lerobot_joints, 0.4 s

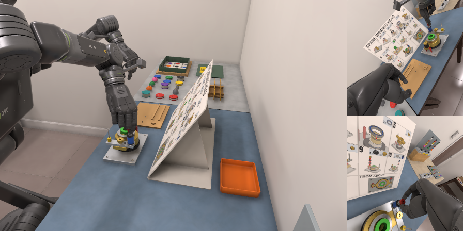R joints 136 10 -120 97 99 -93 135, 500 -83 128, 0 0 -100, 50 -87 0, 2, tips 11 35 124, 17 59 124, 7 45 69, -10 42 62, -22 41 56. L joints 86 74 -51 121 93 -79 11, 435 274 162, 0 1 -100, -81 58 0, 7, tips 15 -31 124, 15 -63 125, 7 -43 74, -10 -40 66, -21 -39 59. Torso joints 187. Base. Camera 619 -703 533, 2 87 -50, 100 -1 3
{"right_j1.pos": 136.0, "right_j2.pos": 10.1, "right_j3.pos": -119.8, "right_j4.pos": 97.3, "right_j5.pos": 98.9, "right_j6.pos": -93.0, "right_j7.pos": 134.8, "right_grip.pos": 2, "right_thumb_x.pos": 11.2, "right_thumb_y.pos": 35.3, "right_thumb_z.pos": 123.5, "right_index_x.pos": 16.9, "right_index_y.pos": 59.1, "right_index_z.pos": 123.9, "right_middle_x.pos": 6.6, "right_middle_y.pos": 44.6, "right_middle_z.pos": 69.1, "right_ring_x.pos": -9.7, "right_ring_y.pos": 41.9, "right_ring_z.pos": 62.0, "right_little_x.pos": -21.5, "right_little_y.pos": 41.0, "right_little_z.pos": 55.8, "left_j1.pos": 86.4, "left_j2.pos": 74.1, "left_j3.pos": -50.9, "left_j4.pos": 120.8, "left_j5.pos": 93.5, "left_j6.pos": -78.8, "left_j7.pos": 11.0, "left_grip.pos": 7, "left_thumb_x.pos": 15.4, "left_thumb_y.pos": -31.0, "left_thumb_z.pos": 124.5, "left_index_x.pos": 15.5, "left_index_y.pos": -62.9, "left_index_z.pos": 125.3, "left_middle_x.pos": 6.6, "left_middle_y.pos": -43.3, "left_middle_z.pos": 73.8, "left_ring_x.pos": -10.0, "left_ring_y.pos": -40.2, "left_ring_z.pos": 65.8, "left_little_x.pos": -21.4, "left_little_y.pos": -38.9, "left_little_z.pos": 59.5, "t1.pos": 187.3, "forward.pos": 0.0, "left.pos": 0.0, "turn_left.pos": 0.0}

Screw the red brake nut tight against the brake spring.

{"right_j1.pos": 136.0, "right_j2.pos": 10.0, "right_j3.pos": -119.8, "right_j4.pos": 97.2, "right_j5.pos": 98.9, "right_j6.pos": -93.1, "right_j7.pos": 134.7, "right_grip.pos": 10, "right_thumb_x.pos": 12.5, "right_thumb_y.pos": 30.1, "right_thumb_z.pos": 123.7, "right_index_x.pos": 18.7, "right_index_y.pos": 64.6, "right_index_z.pos": 124.1, "right_middle_x.pos": 6.6, "right_middle_y.pos": 44.6, "right_middle_z.pos": 69.2, "right_ring_x.pos": -9.7, "right_ring_y.pos": 41.9, "right_ring_z.pos": 62.2, "right_little_x.pos": -20.9, "right_little_y.pos": 41.1, "right_little_z.pos": 54.9, "left_j1.pos": 86.4, "left_j2.pos": 74.1, "left_j3.pos": -50.9, "left_j4.pos": 120.8, "left_j5.pos": 93.5, "left_j6.pos": -78.8, "left_j7.pos": 11.1, "left_grip.pos": 8, "left_thumb_x.pos": 15.3, "left_thumb_y.pos": -31.2, "left_thumb_z.pos": 124.5, "left_index_x.pos": 14.9, "left_index_y.pos": -63.6, "left_index_z.pos": 125.2, "left_middle_x.pos": 6.6, "left_middle_y.pos": -43.3, "left_middle_z.pos": 73.7, "left_ring_x.pos": -10.1, "left_ring_y.pos": -40.9, "left_ring_z.pos": 64.8, "left_little_x.pos": -21.0, "left_little_y.pos": -39.0, "left_little_z.pos": 59.2, "t1.pos": 187.3, "forward.pos": 0.0, "left.pos": 0.1, "turn_left.pos": 0.0}
